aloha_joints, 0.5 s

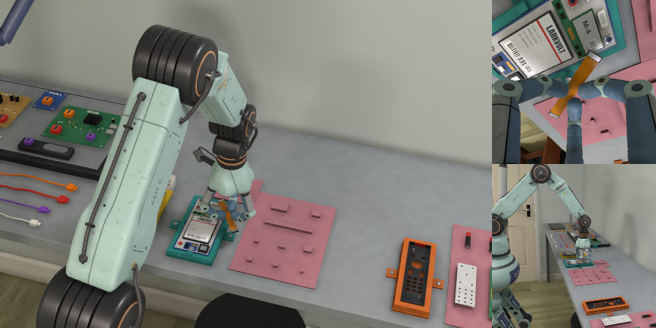R joints -10 32 105 -2 37 50, 473 88 902, 0 0 -100, 79 -62 1, 13, tips 0 -16 132, 12 7 131, -11 7 131. Torso joints 290. Base. Camera -501 -532 1989, 66 40 -63, 54 -84 4
[-0.180, 0.553, 1.826, -0.042, 0.640, 0.881, 0.09, 0.000, -0.016, 0.132, 0.012, 0.007, 0.131, -0.011, 0.007, 0.131, 0.290, 0.000, 0.000, 0.000]

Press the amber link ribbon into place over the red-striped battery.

[-0.261, 0.534, 1.917, -0.055, 0.571, 1.351, 0.07, 0.000, -0.015, 0.132, 0.011, 0.006, 0.131, -0.010, 0.006, 0.131, 0.290, 0.000, 0.000, 0.000]
